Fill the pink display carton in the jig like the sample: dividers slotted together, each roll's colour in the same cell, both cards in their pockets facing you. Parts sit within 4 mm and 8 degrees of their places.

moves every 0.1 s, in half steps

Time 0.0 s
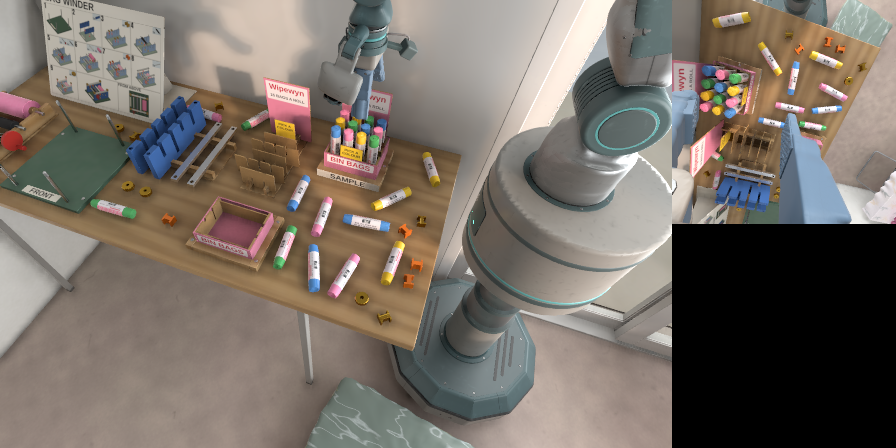C554 R517630413500600500466500406090e591508397

R502498499
E509506
E531519
E553532
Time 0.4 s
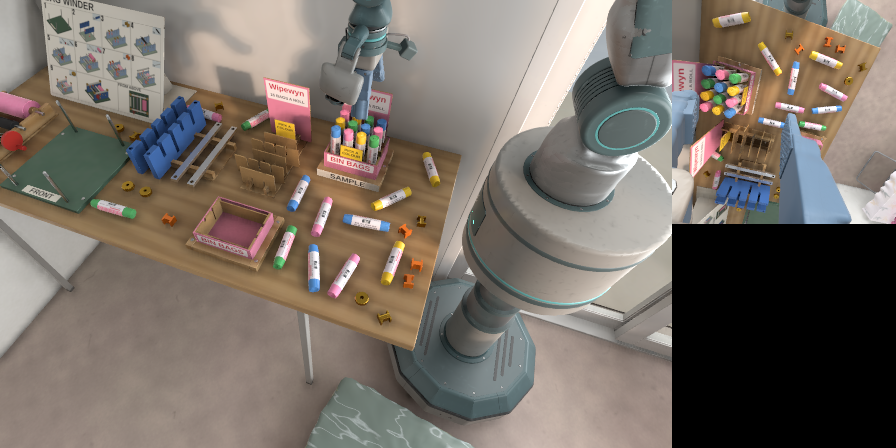C554 R517631413500600500466500406090e591508397

E560537
E546528
hold
hold
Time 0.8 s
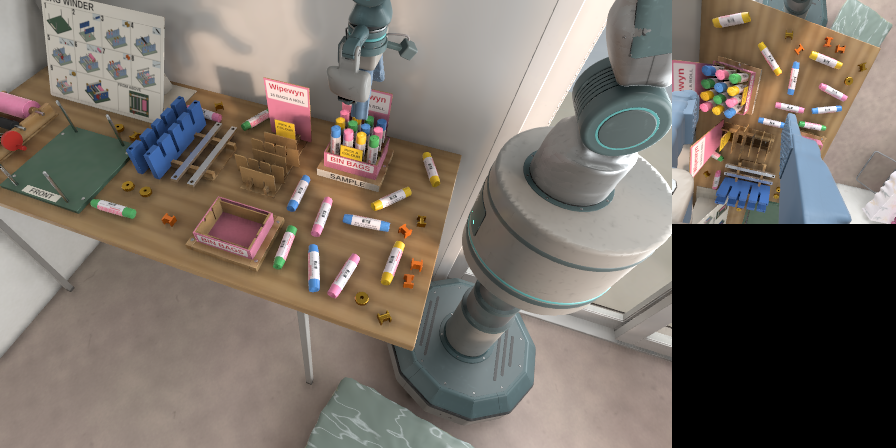C554 R517631413500600500466500406090e591508397

hold
hold
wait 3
R503504501e498506501
R503514501e498518501
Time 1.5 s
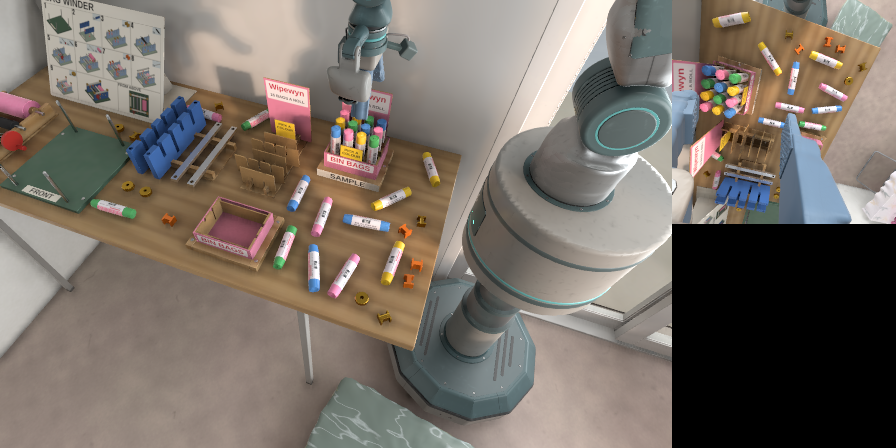C554 R517631413500600500466500406090e591509397

R502528499e498532501
R502540499e496542501
R502550499e492546501
R504550499e492546503
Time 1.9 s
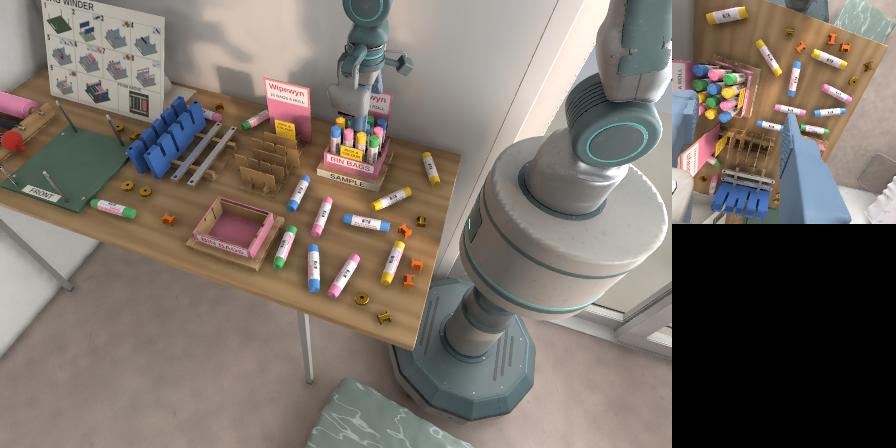C554 R517640413500600500466500406090e590517397

R504546499e494544502
R502538499e498542501
R502538499e498542501
R502538499e498542501
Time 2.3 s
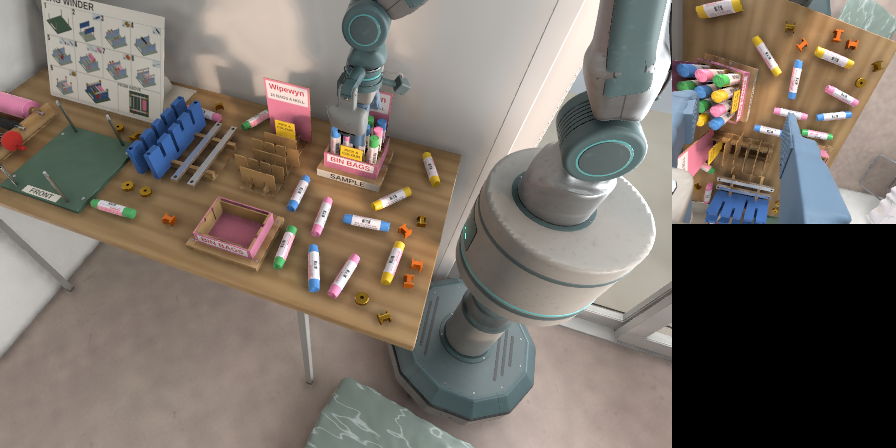C554 R517649413500600500466500406090e590526397

R503540501e496542501
R501538502e498542501
R502540499e498544501
R502542499e498544501
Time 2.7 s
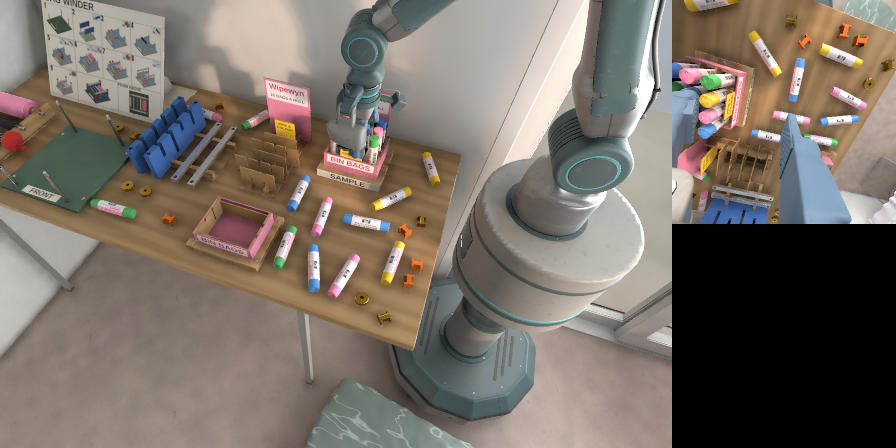C554 R517658413500600500466500406090e590535397

R502540499e498544501
R502538499e500544500
R502530499e504542499
R502520499e504532499
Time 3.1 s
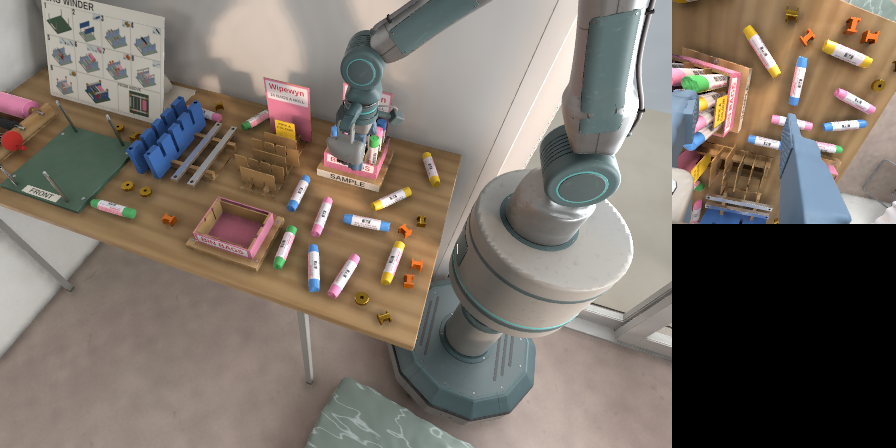C554 R517667413500600500466500406090e590544397

hold
hold
hold
hold
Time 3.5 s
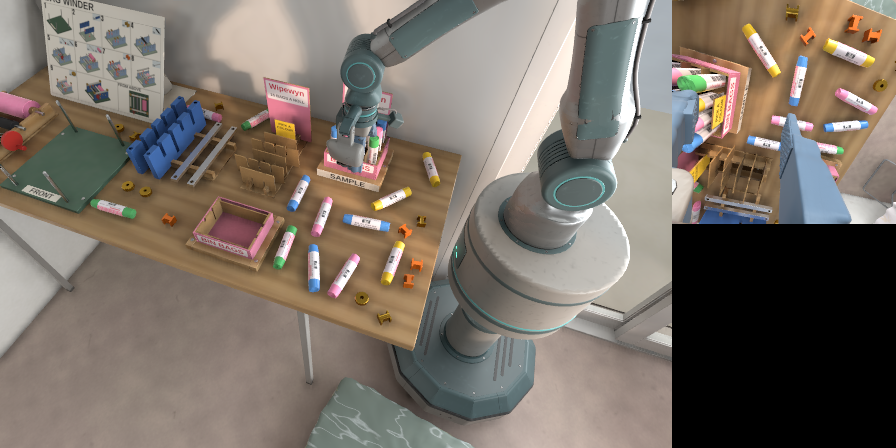C554 R517667413500600500466500406090e591546397

hold
R488504508500500500460
R470510517500500500460
R442518529500500500460
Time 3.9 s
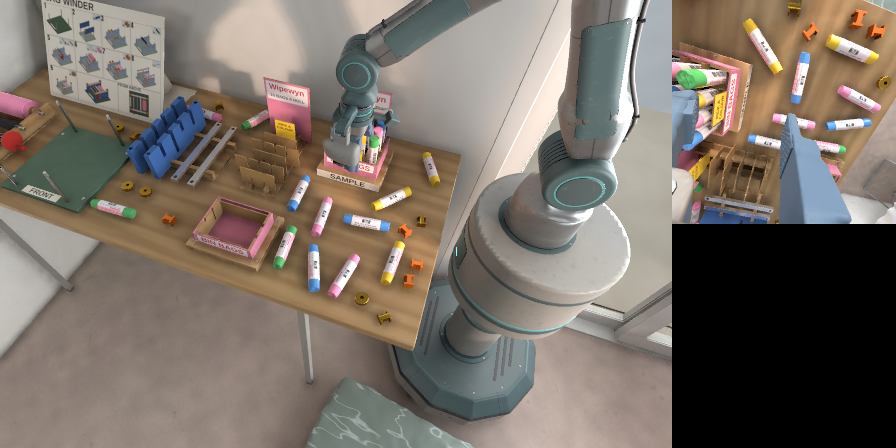C554 R514669415500600500466500406090e587547398

R422526537
R407530544501500502460
R402532548501500502460
R401532548
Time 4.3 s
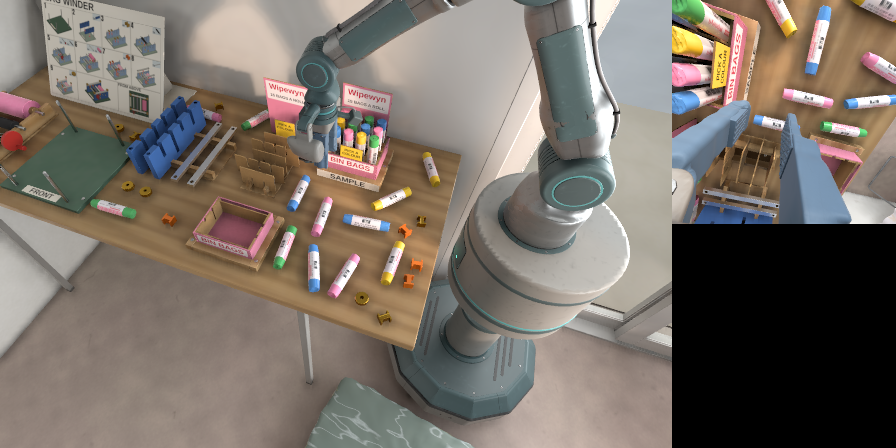C554 R495675424501600500466500406031e570556404

R400532548
R400532548
R401532548
R404530545
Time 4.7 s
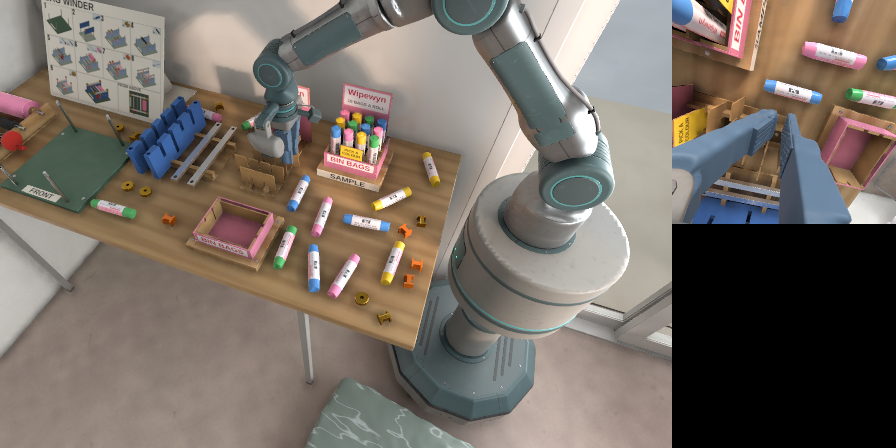C554 R473682434501600500466500406010e552571410

R411528542
R433520532
R457512522
R480502509
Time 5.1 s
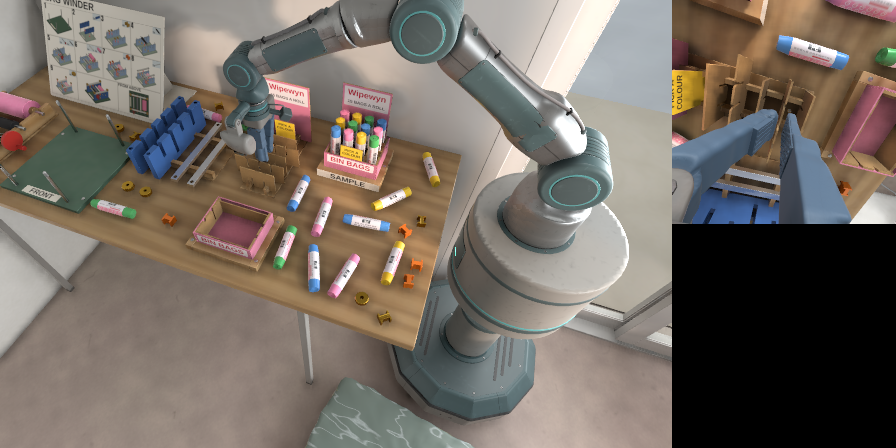C554 R458687441501600500466500406010e542584415

hold
hold
R502498499
hold
hold
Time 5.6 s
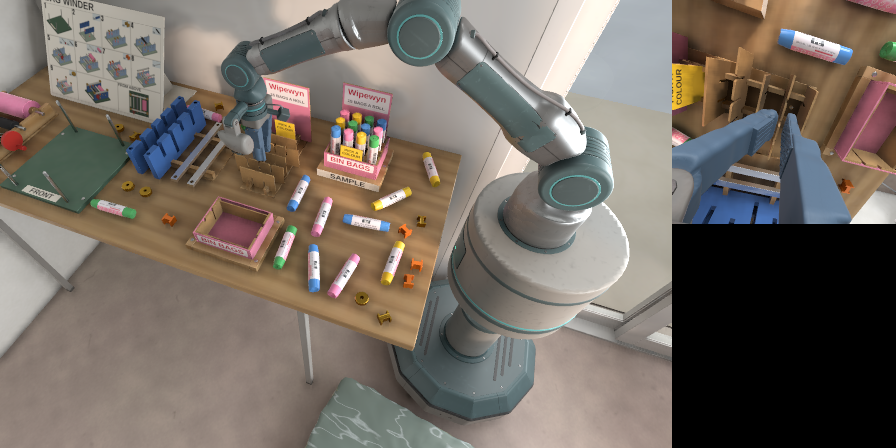C554 R458688441500600500466500406010e541585415

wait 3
R503496501
R504494501
hold
hold
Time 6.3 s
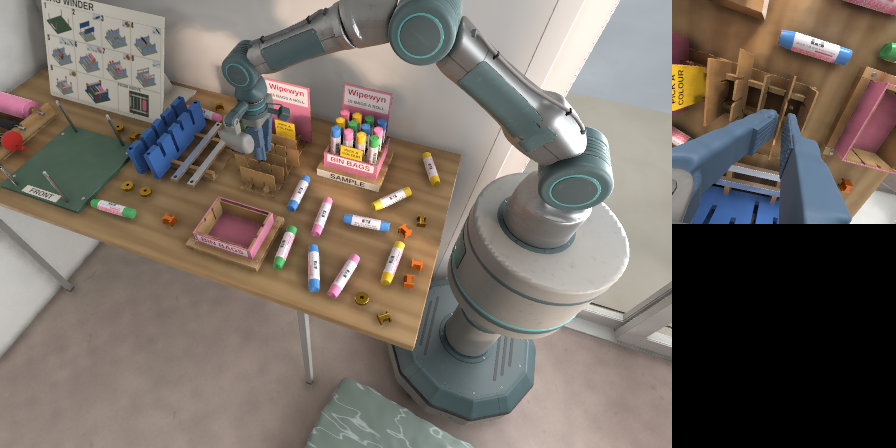C554 R458687441500600500466500406010e542585415

hold
R494500502
R489502504502498499500
R489512504
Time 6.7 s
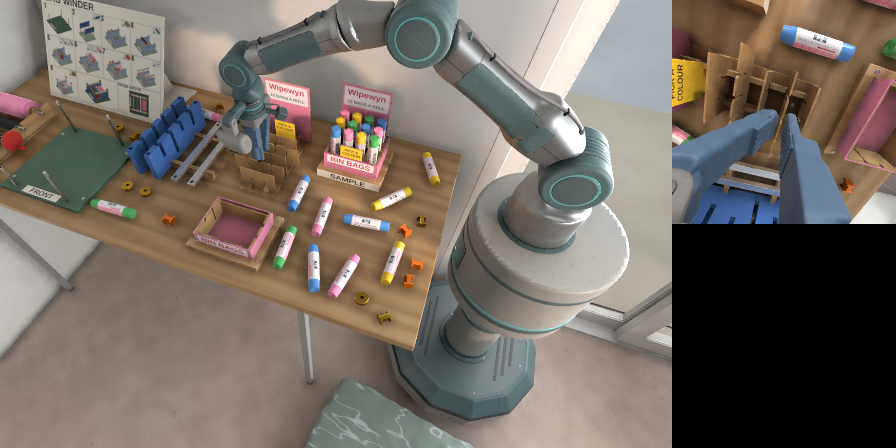C554 R456688442500600501467501406010e540586415

R492520501
R498528501
R500532500
R503534501
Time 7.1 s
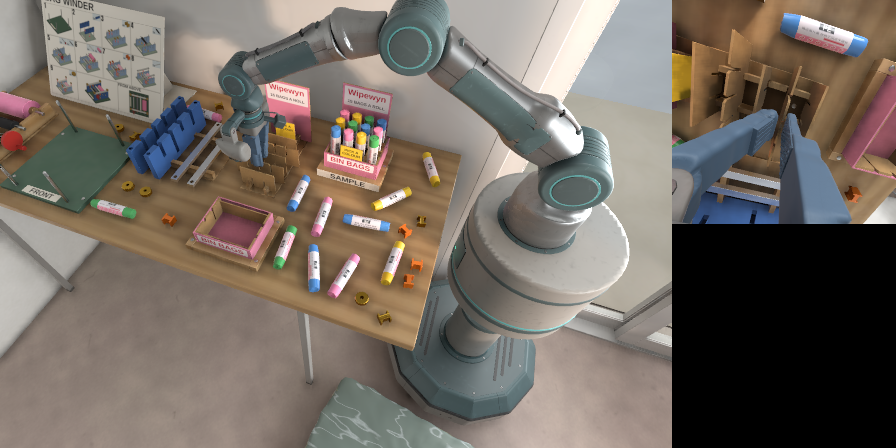C554 R455695442501600501467501406010e538590416

R503530501
R504518501
R504510501
hold
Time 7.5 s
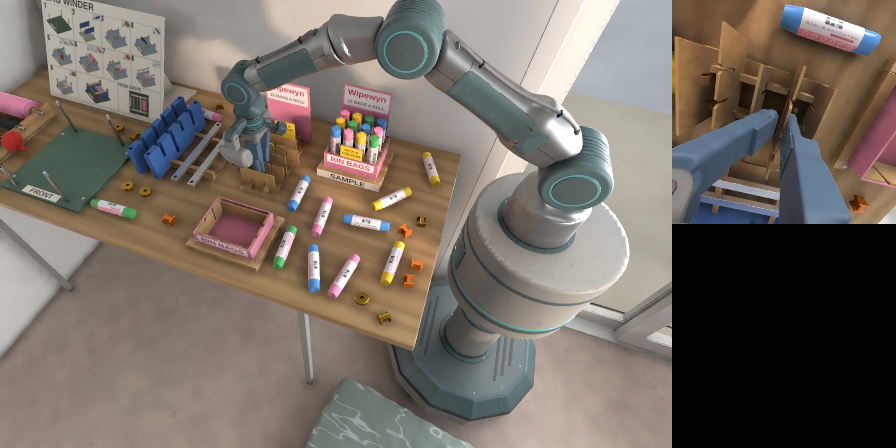C554 R455699443500600501467501406010e537592416

hold
R503498501500500500490
hold
hold
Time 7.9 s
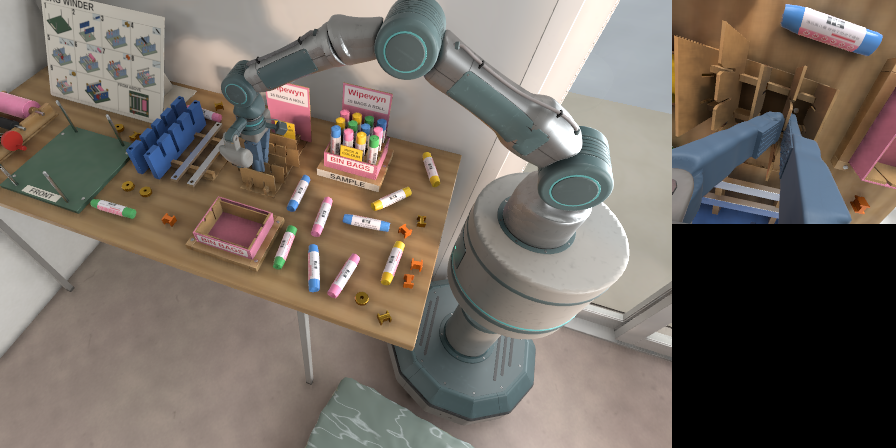C554 R455699443500600501467501406002e537592416

R502496499
hold
hold
R502488499
R502476499
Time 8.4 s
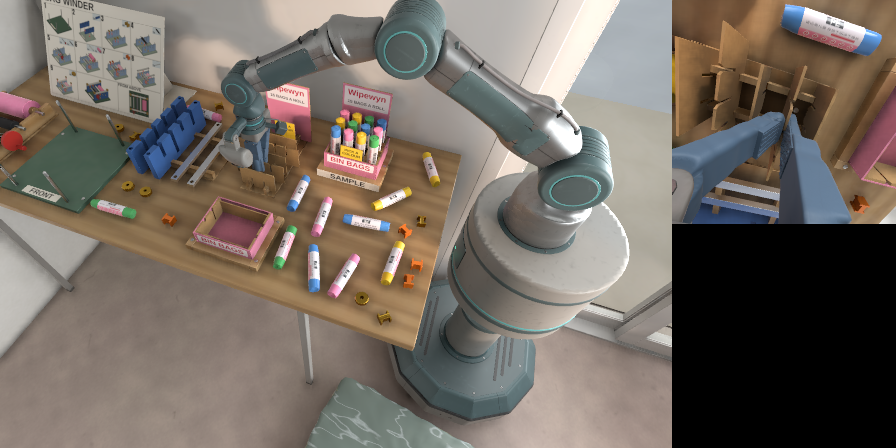C554 R455698443500600501467501406002e537592416

R501456497
R500440494
R497430478501500502500
R492434460
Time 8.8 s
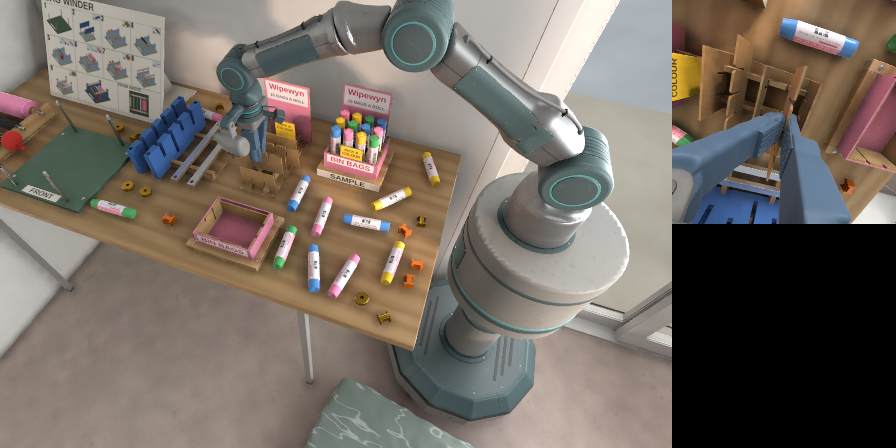C554 R455687441500600501467501406002e540587415

R487450433501500502500
R482472411
R480492399
R478506395
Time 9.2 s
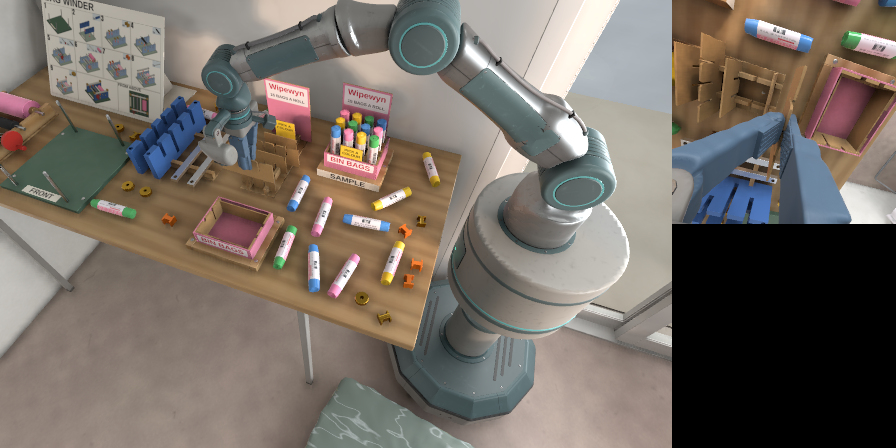C554 R451681424499600502467501406002e540584406

R478510395497500499500
R478510395
R480508399
R482508407498500501500
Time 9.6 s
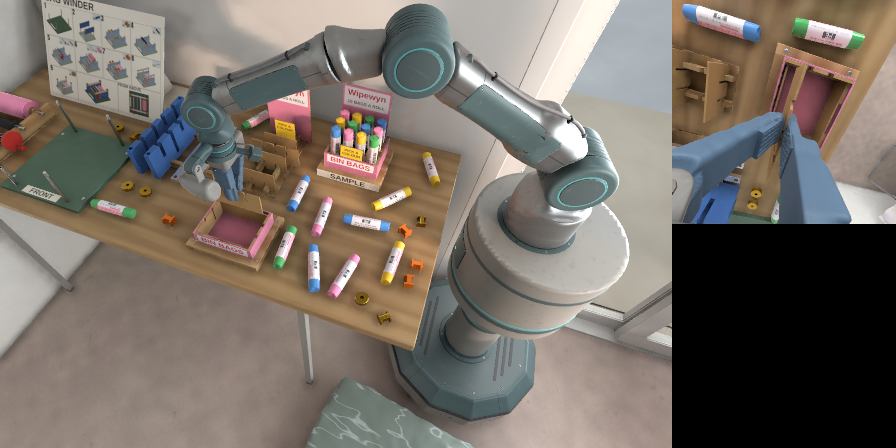C554 R446683402500600501467501406002e536588395

R488506430
R493504456
R498500482
R501498496
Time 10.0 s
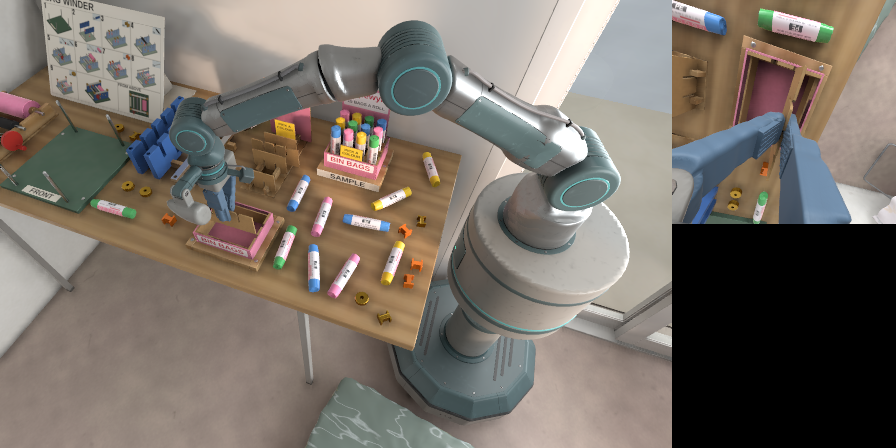C554 R443685391500600501467501406002e534590390

hold
hold
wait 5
R503496503
hold
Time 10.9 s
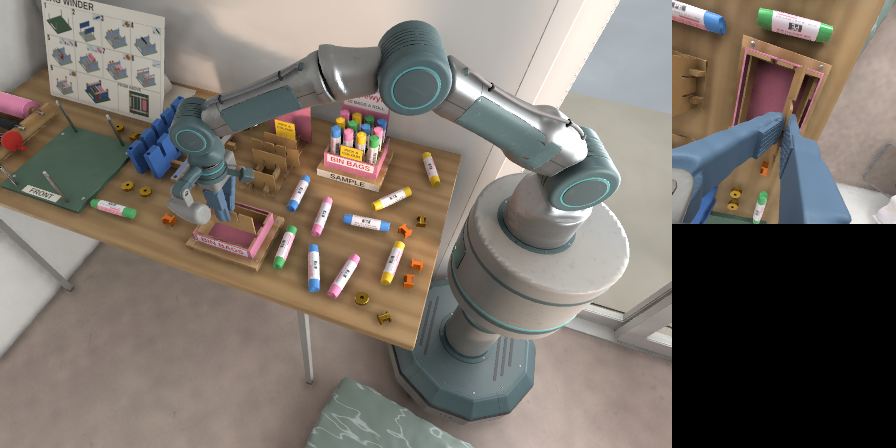C554 R443685391500600500467500406002e534590390

hold
hold
R504498501
R504502501498502501500
R503506501
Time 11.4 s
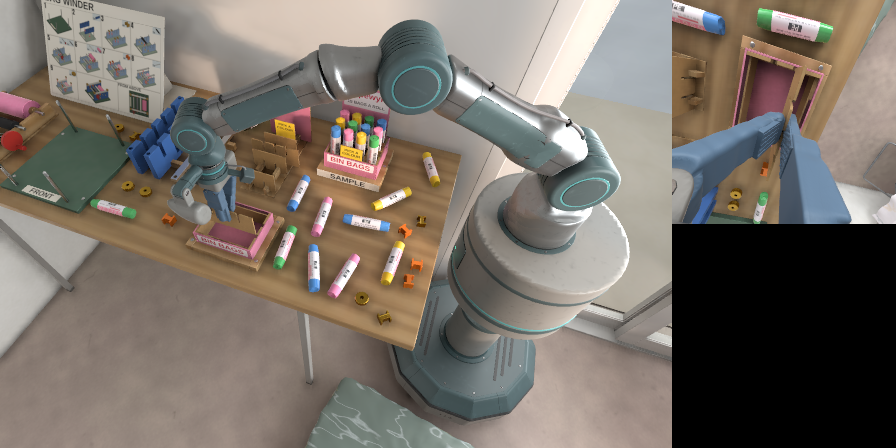C554 R444685391500600500466500406002e534590390

R503508503
R503508503
R505508502
R504508501
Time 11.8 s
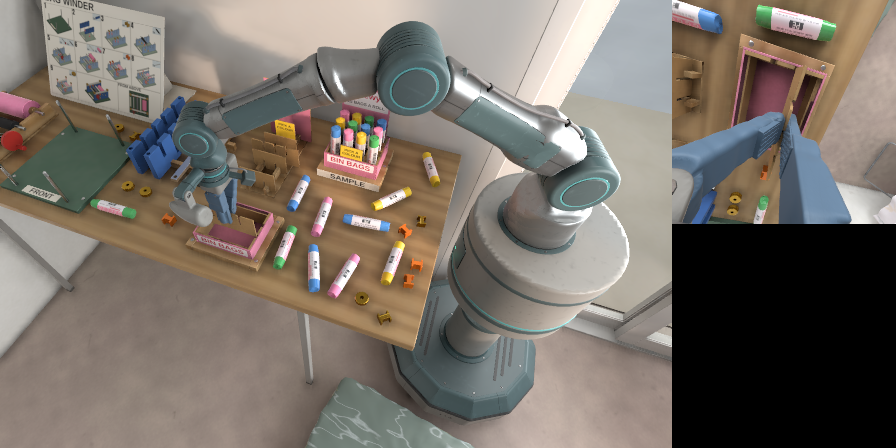C554 R444688391500600500466500406002e534591391

R503508501
R503508501
R503508501
R503508501
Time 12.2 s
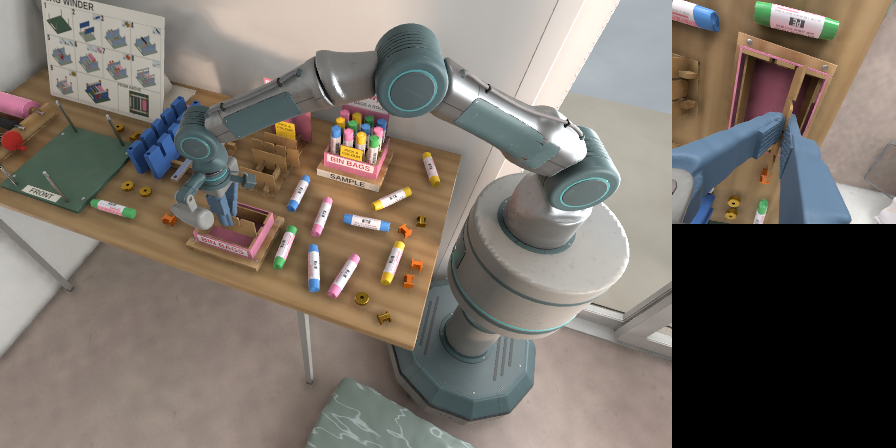C554 R444690391500600500466499406002e533592391

R503508501
R503508501
R503508501
R503508501
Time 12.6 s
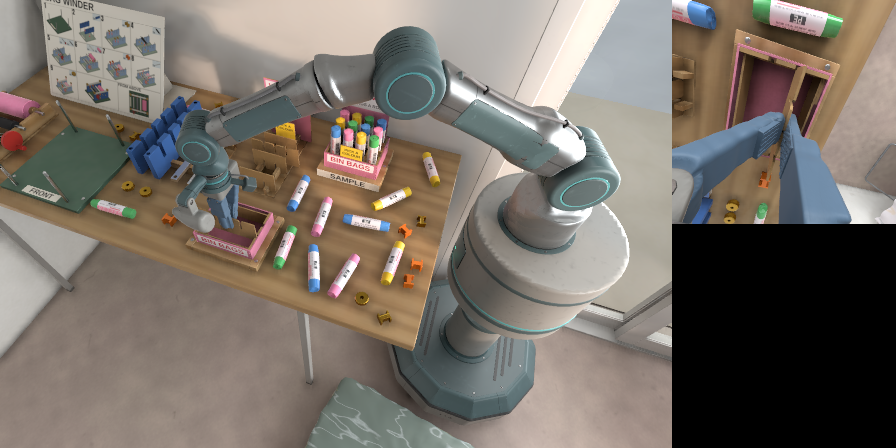C554 R444693391500600500466500406002e533593391

R503508501
R503508501
R503508501
R503508501
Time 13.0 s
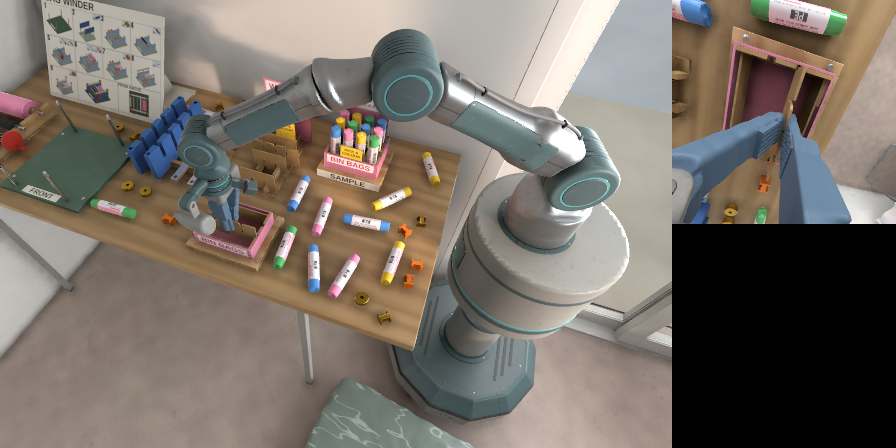C554 R444695391500600500466500406002e532594391

R503508501
R504508501
R504508501
R503508501
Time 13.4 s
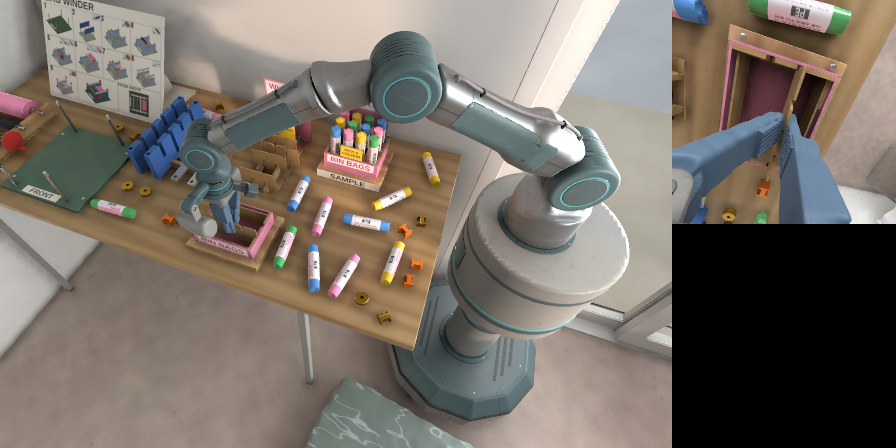C554 R444697391500600500466500406002e532594391

R503508501
R503508501
R503508501
R503508501
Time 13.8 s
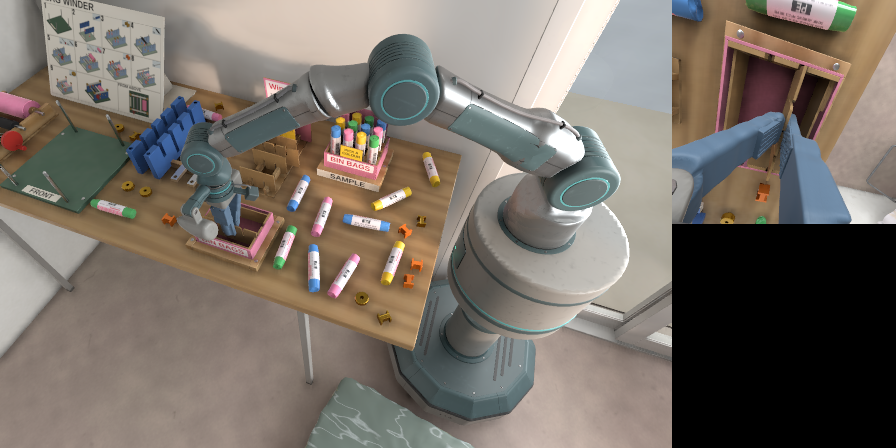C554 R444699391500600500466499406002e531596391

hold
R503498501
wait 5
R503498501500500500510
R503498501500500500503
hold
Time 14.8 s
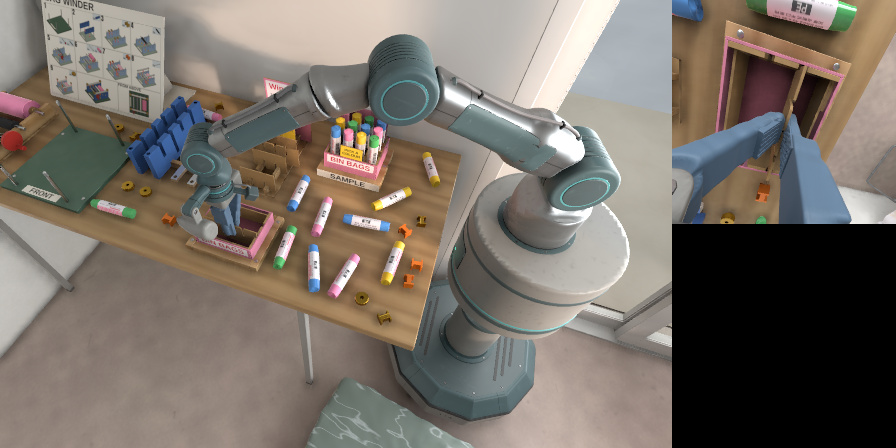C554 R444699391500600500466500406002e531596391

hold
R503496501
hold
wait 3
R502490499
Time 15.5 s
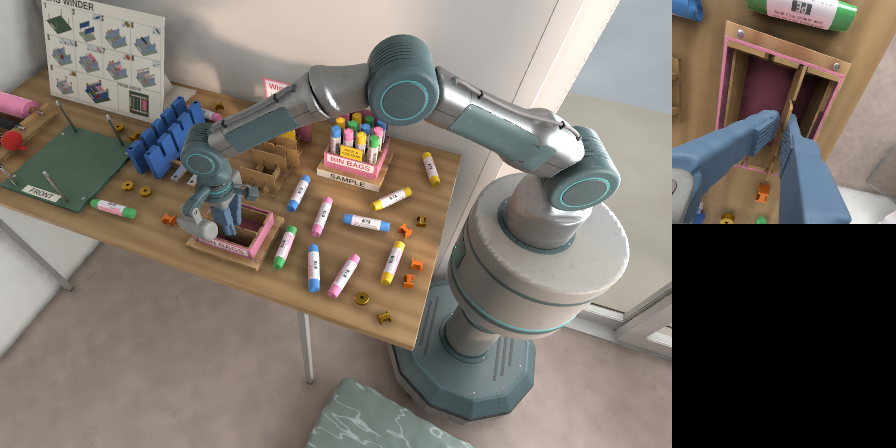C554 R444700391500600500466500406008e531596391

R502480499
R502460499
R504444505
R511440524
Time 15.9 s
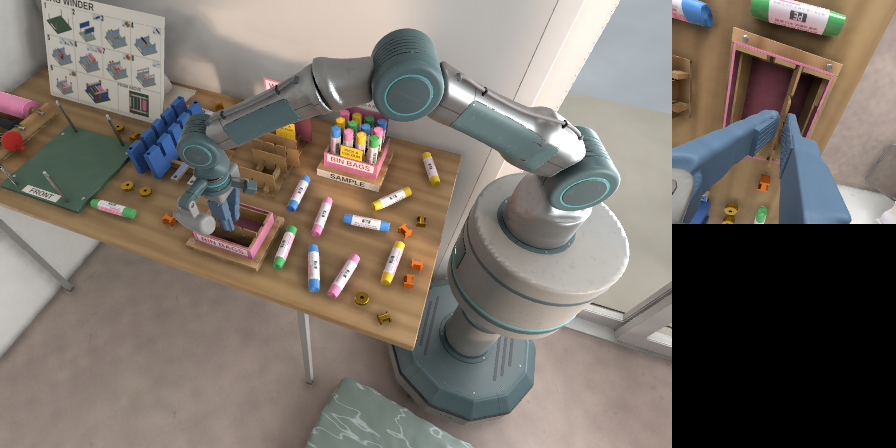C554 R444693391500600500466500406008e533593391

R516448550
R527470580
R531488599
R535498609
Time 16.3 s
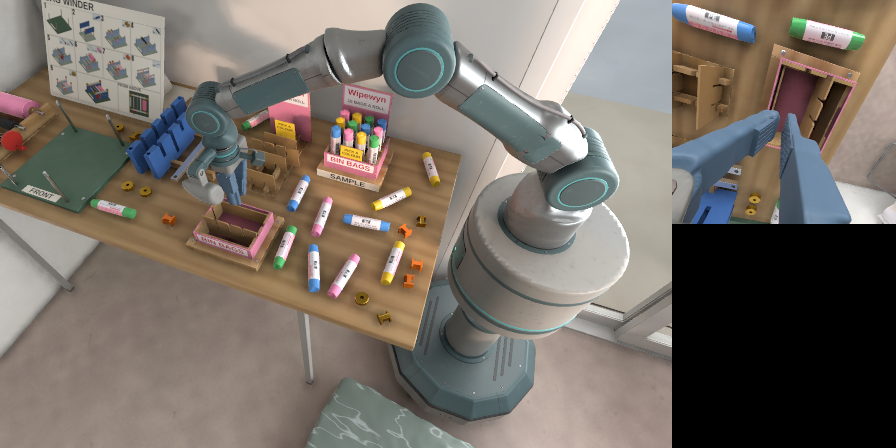C554 R448686406500600499466499406008e537586398

R536500611
R535500611
R535498611
R535500611
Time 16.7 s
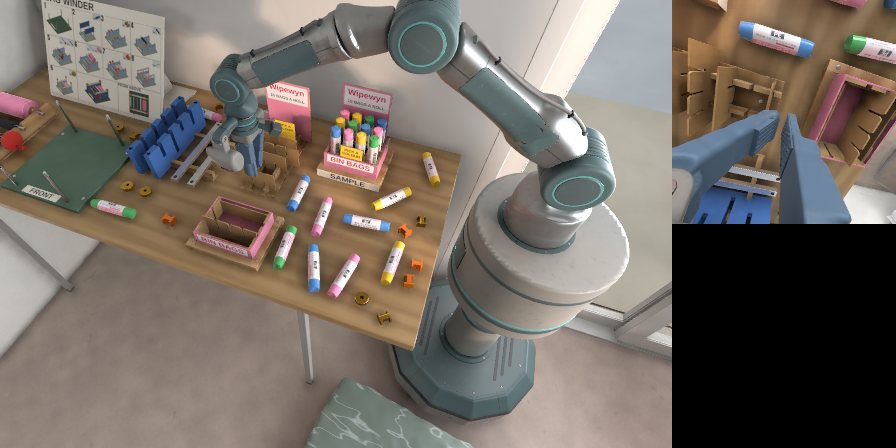C554 R455686430500600499466499406008e541584410

R535500611
R533500605502500499500
R532500595
R524500572
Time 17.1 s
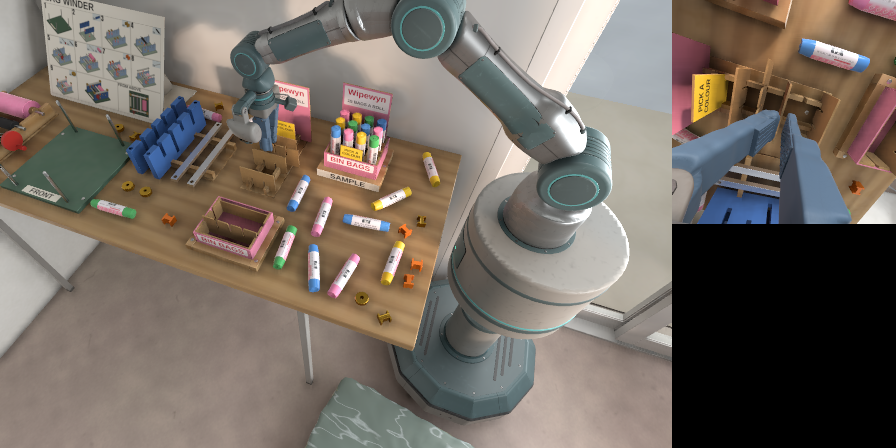C554 R462687452500600499466499406008e544584420

R517498547
R508498523
hold
hold
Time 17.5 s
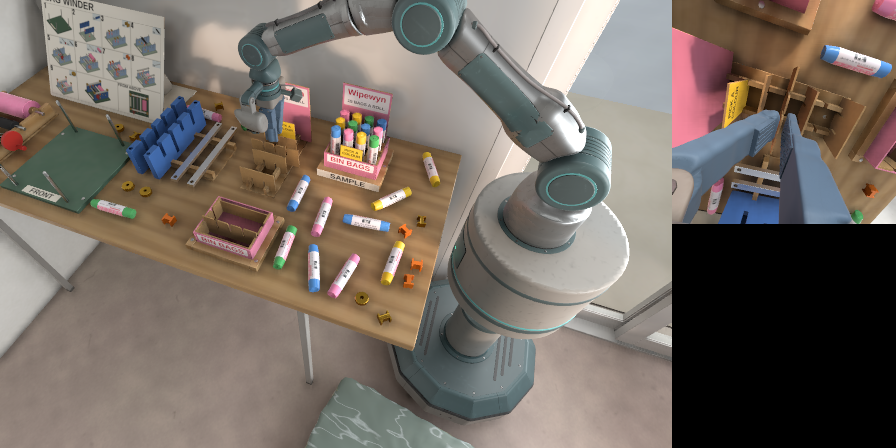C554 R464687459500600500466500406008e544585424

hold
hold
hold
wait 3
R501498496
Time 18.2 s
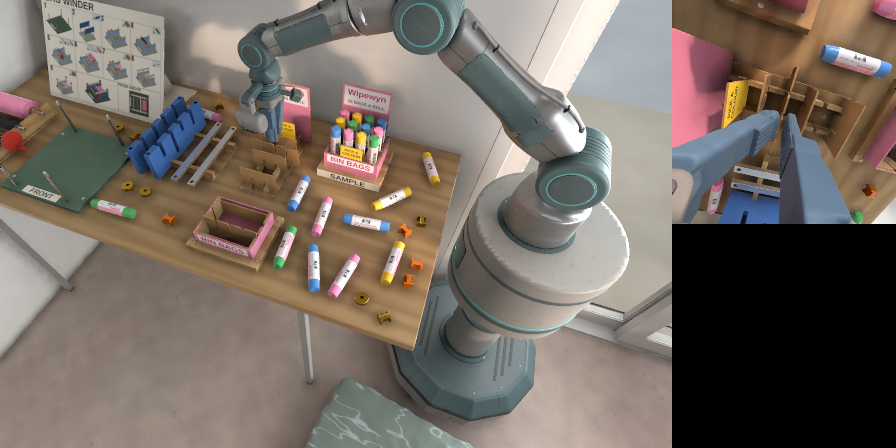C554 R464687459500600500466500406008e544585424

hold
hold
hold
R504506499
R504516499
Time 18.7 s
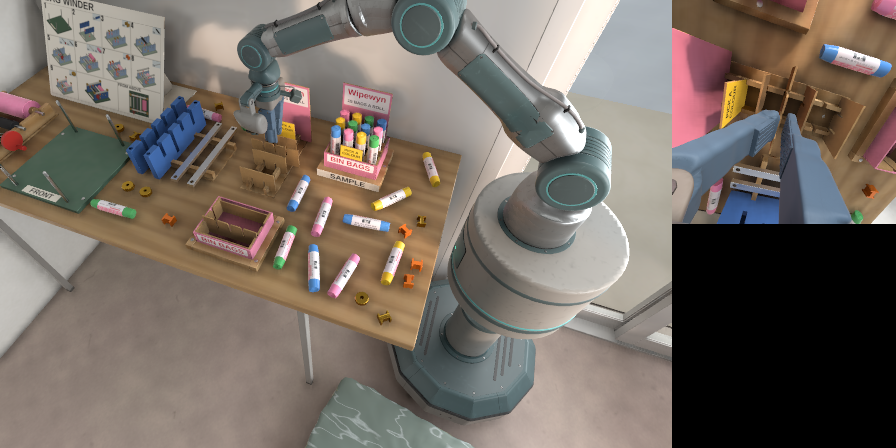C554 R464688458500600500466500406008e544585423

R502530499
R502536499
R502538499
R502532499
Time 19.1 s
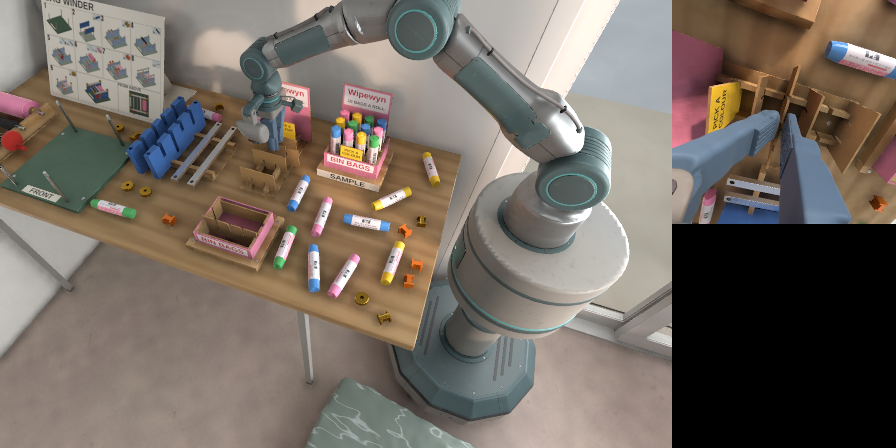C554 R464695458500600500466500406008e542588424

R503522501
R504512501
hold
hold
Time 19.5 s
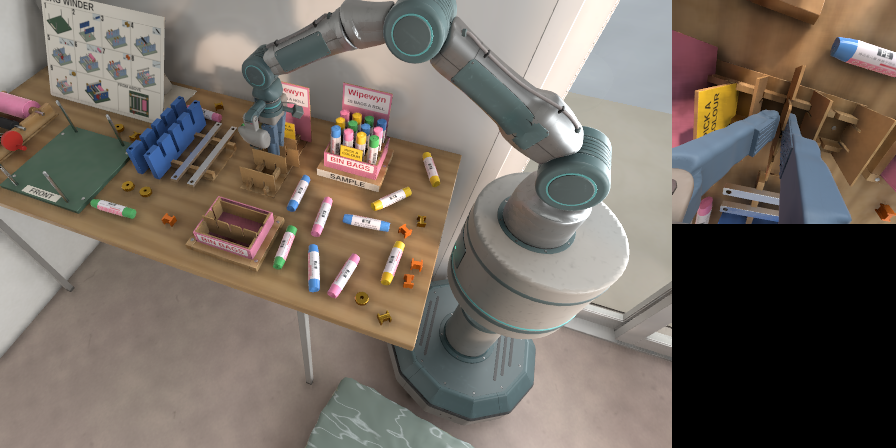C554 R464699458500600500466500406008e542590425

R502496499500500500492
hold
hold
hold
hold
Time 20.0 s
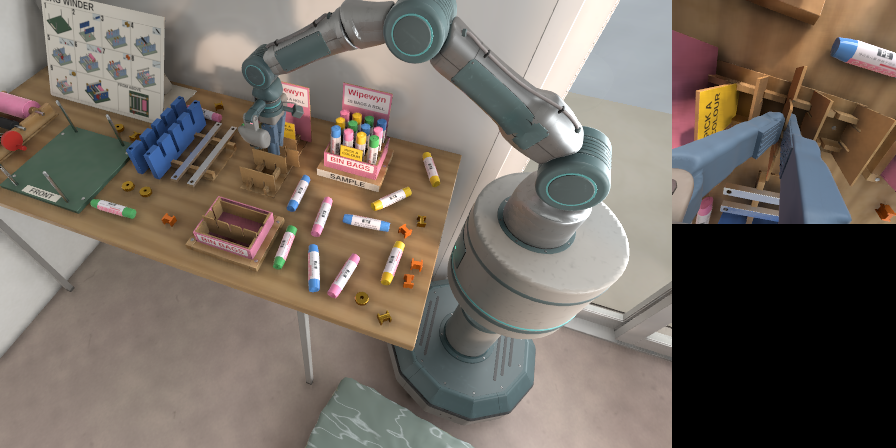C554 R464699459500600500466500406002e542590425

hold
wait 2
R501488497
R501476497
R501454497
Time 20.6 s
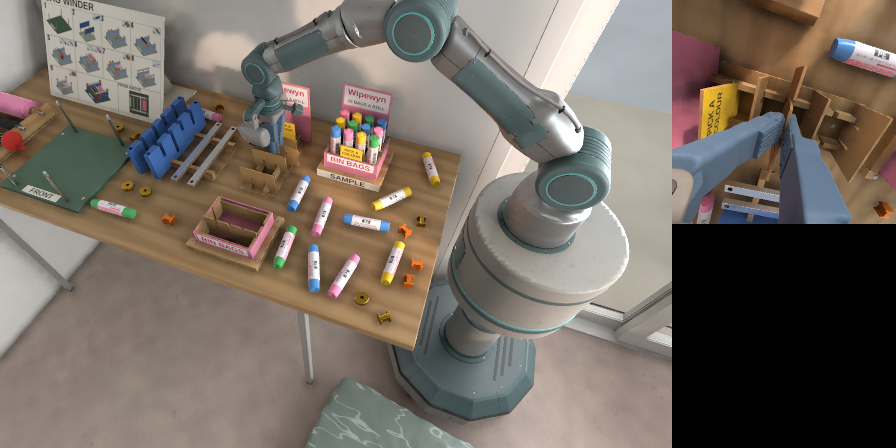C554 R464697458500600500466500406002e542589424

R501436496
R496424482
R492428465
R482444438
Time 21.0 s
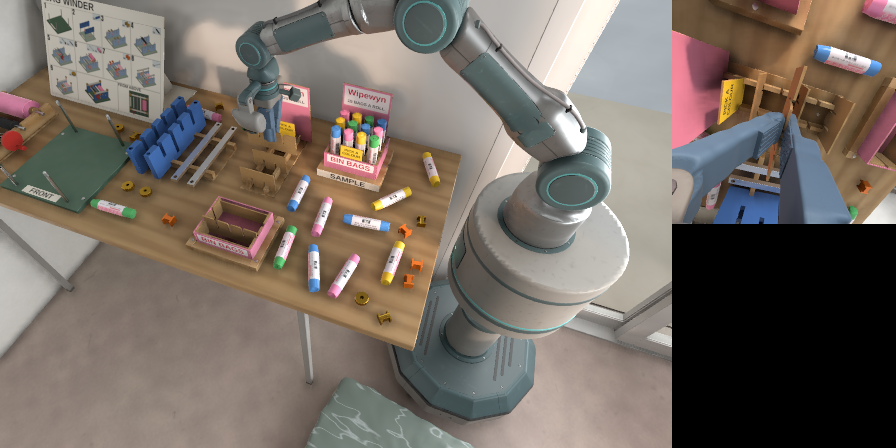C554 R463683455500600500466500406002e545583421

R476464415
R472482399
R472494393
R472504393
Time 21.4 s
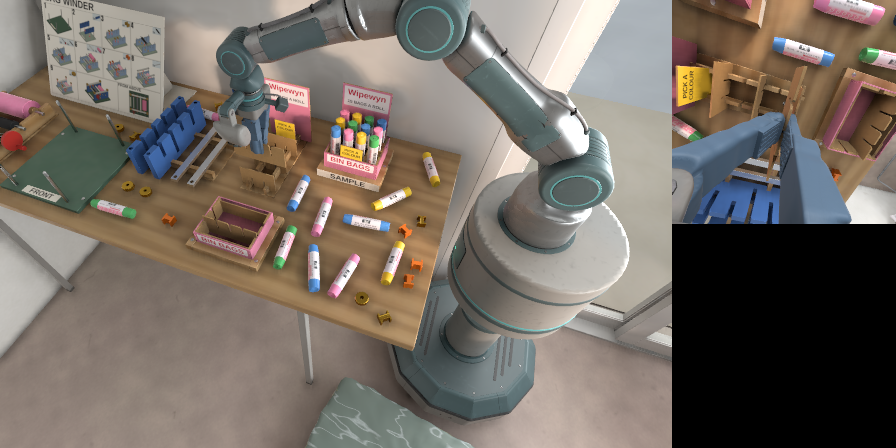C554 R457679435500600500466500406002e543581411

R470508394
R470510394499500503500
R471510396
R474512403
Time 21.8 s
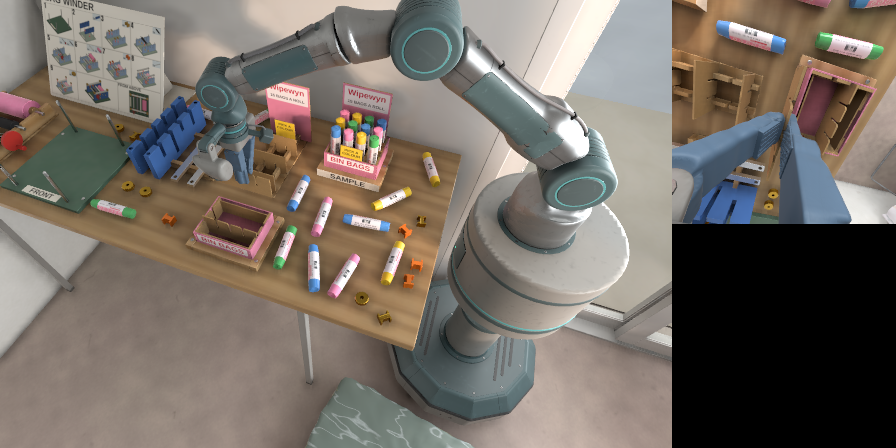C554 R450681413500600500466500406002e539583401

R477516417
R486516443
R494512470
R500506489
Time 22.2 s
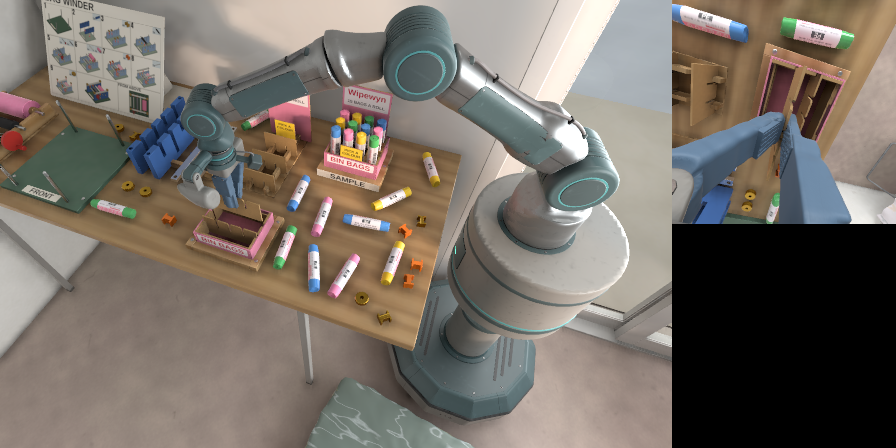C554 R446685399499600500466500406002e536587395

hold
hold
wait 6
R503496503
hold
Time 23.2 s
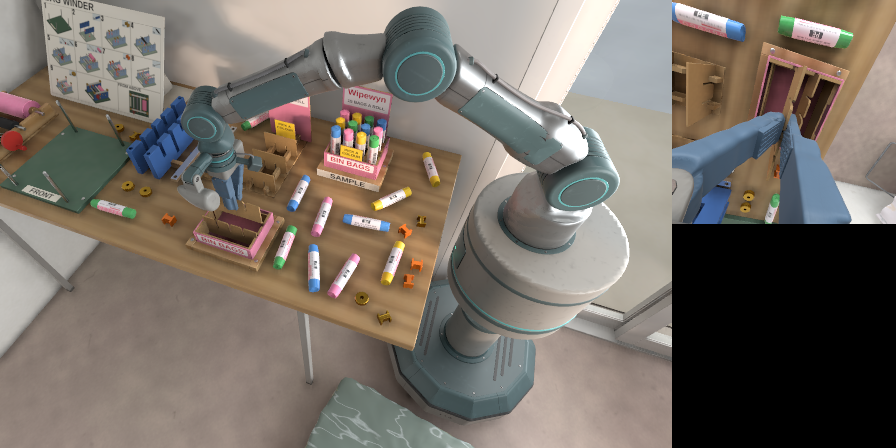C554 R446685399499600500466500406002e536587394

hold
R503498501
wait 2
R504500501
R504506501
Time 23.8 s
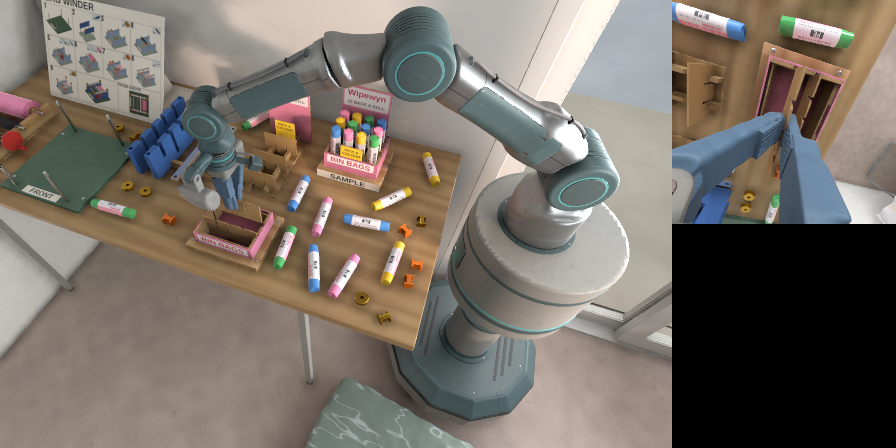C554 R447685399499600500466500406002e536587395

R504508501497500499500
R504510501
R503508501
R503508501
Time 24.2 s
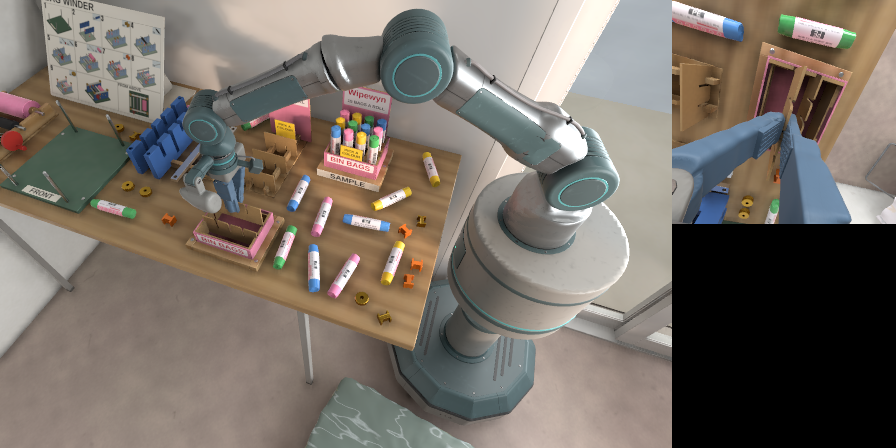C554 R447688399500600499466499406002e535588395

R503508501
R504510501
R503510501
R503508501
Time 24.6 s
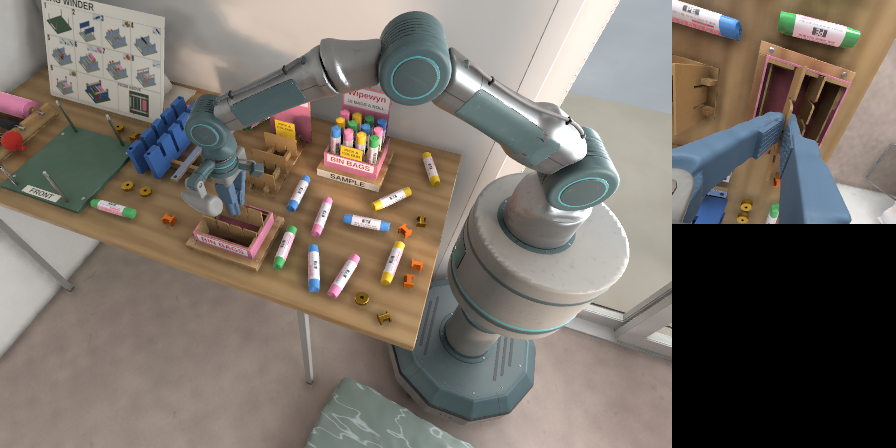C554 R447690399500600499466499406002e535589395

R503508501
R503508501
R503508501
R503508501
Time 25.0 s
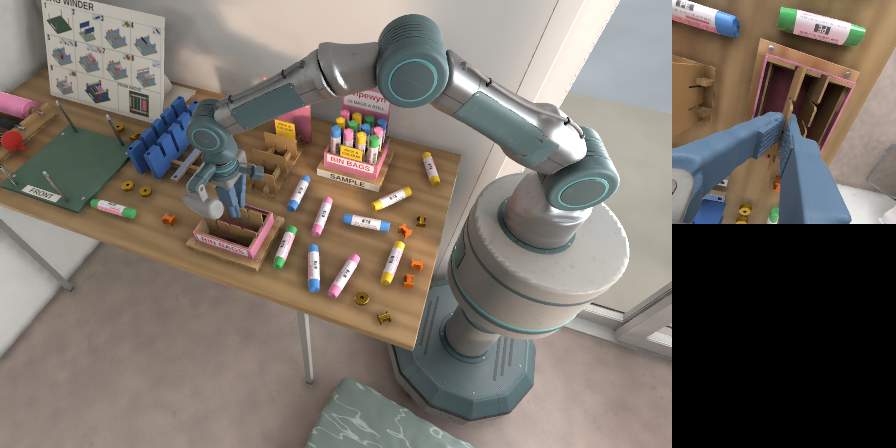C554 R447693399500600499466499406002e534590395

R503508501
R503508501
R503508501
R503508501
